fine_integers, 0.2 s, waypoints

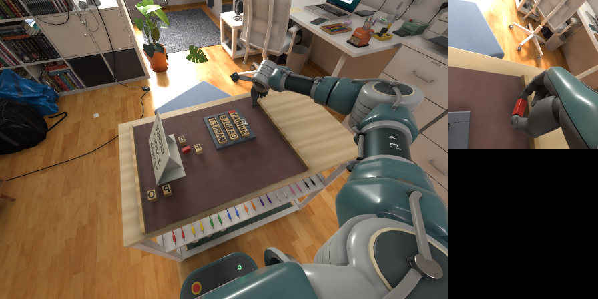R 663 -385 33, 1 0 -100, 87 -50 0, 17, tips 15 25 124, 16 70 125, 6 43 74, -10 40 66, -21 39 59. Base. Camera 122 -31 549, 54 -21 -81, -36 -93 0
66314,-38503,3295,27160,15739,83,1715,1510,2473,12434,1557,7031,12496,619,4345,7445,-966,4018,6621,-2142,3938,5928,0,0,0

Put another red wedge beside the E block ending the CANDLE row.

66283,-38476,3223,27157,15737,85,1214,1509,2871,12434,1556,6740,12496,613,4350,7412,-969,4025,6586,-2124,3939,5886,-16,6,0
